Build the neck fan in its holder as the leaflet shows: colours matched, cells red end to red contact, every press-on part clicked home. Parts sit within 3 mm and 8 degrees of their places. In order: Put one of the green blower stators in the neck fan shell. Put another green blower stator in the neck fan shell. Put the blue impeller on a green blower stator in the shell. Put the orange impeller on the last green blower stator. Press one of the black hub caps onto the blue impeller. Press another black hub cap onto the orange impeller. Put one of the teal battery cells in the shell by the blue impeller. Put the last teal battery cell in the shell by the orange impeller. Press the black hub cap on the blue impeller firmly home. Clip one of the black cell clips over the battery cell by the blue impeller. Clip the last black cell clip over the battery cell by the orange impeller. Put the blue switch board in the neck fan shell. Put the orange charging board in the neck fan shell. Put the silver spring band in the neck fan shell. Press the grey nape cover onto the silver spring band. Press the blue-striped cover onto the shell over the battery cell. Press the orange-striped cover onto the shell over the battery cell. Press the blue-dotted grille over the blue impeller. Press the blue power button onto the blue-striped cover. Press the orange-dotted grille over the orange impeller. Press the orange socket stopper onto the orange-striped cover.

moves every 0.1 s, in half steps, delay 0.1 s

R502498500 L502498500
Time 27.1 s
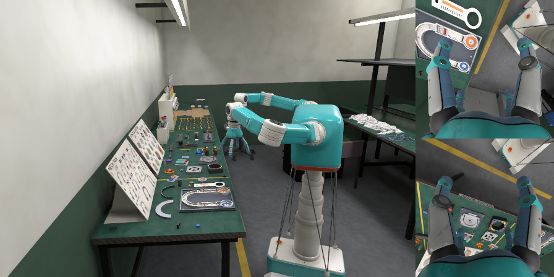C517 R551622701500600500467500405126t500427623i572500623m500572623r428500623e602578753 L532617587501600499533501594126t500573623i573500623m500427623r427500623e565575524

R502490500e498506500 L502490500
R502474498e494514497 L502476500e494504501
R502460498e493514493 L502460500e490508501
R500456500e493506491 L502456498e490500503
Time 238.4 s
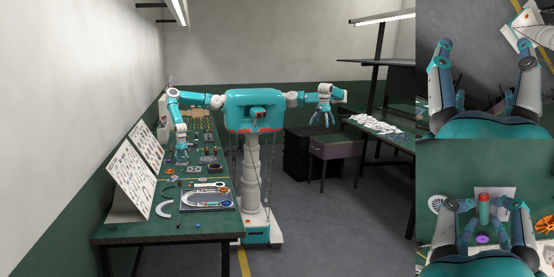C517 R453669694500600500422500437040t500473623i527500623m500527623r473500623e435570749 L676607680501600501400501495126t500573623i573500623m500427623r427500623e721574731

hold
hold
Rt500503500i497500500m500496500r504500500
Rt500504500i496500500m500495500r505500500
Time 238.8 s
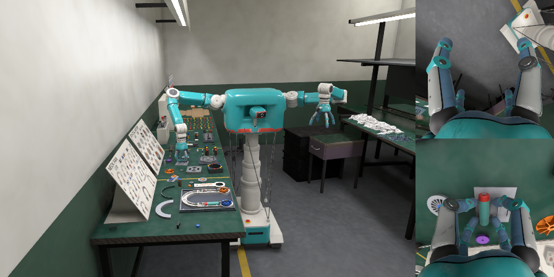C517 R453670694500600500422500437040t500473623i527500623m500527623r473500623e435570749 L676607680501600501400501495126t500573623i573500623m500427623r427500623e721574731

Ri496500500m500495500
Rt500504501i496500500m500495500r505500500
Rt500504501i496500500m500495500r505500500
Rt500504500i496500500m500495500r505500500
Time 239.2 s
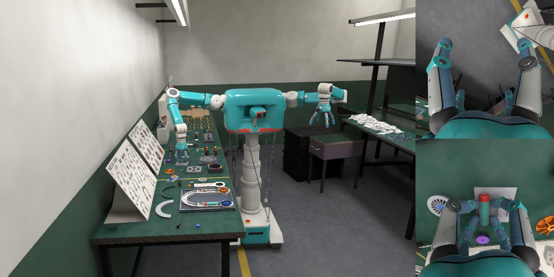C517 R453670694500600500422500437029t500478623i522500623m500521623r478500623e435570749 L676607680501600501400501495126t500573623i573500623m500427623r427500623e721574731

Rt500506500i496500500m500494500r505500500
Rt500506500i496500501m500499500r500500499
Rt500501500i499500500m500497499r503500499
Rt500504497i494500497m500491496r508500496
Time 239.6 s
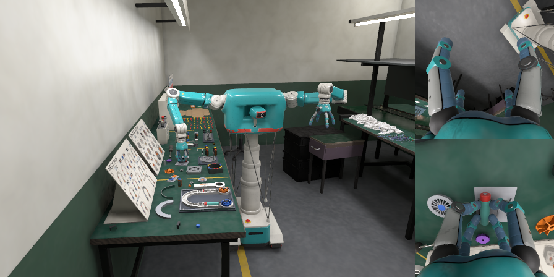C517 R453669694500600499422500437023t500482624i520500624m500519624r480500623e435570749 L676607680501600501400501495126t500573623i573500623m500427623r427500623e721574731

Rt500507495i489500494m500486493r513500495
Rt500510495i487500494m500485493r514500494
Rt500508496
hold
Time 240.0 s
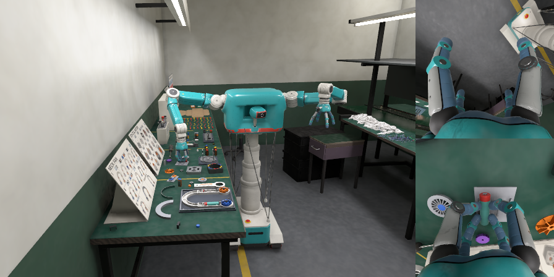C517 R453669694500600499422500437021t500483622i518500623m500517623r482500623e435570749 L676607680501600501400501495126t500573623i573500623m500427623r427500623e721574731

Rm500486493
hold
hold
R498492500
R500480502
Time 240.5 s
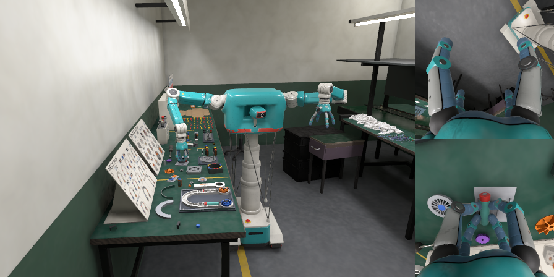C517 R453669694500600500422500437021t500483622i518500623m500517623r482500623e435570749 L676607680501600501400501495126t500573623i573500623m500427623r427500623e721574731

R500446502
R502416500500502500500
R511416489500514500500
R520438478500530500500
